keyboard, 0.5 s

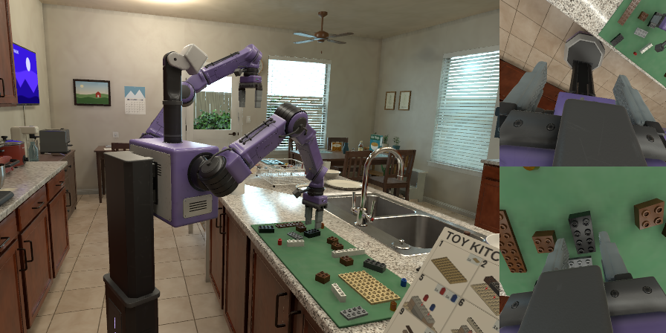R 271 462 1310, 0 100 0, 56 0 -83, 44. L 0 -3 1517, 0 100 0, 66 0 -75, 94. Base. Camera 523, 1 18 98, 100 -3 0

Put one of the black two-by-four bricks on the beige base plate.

R> a1 f20 s1
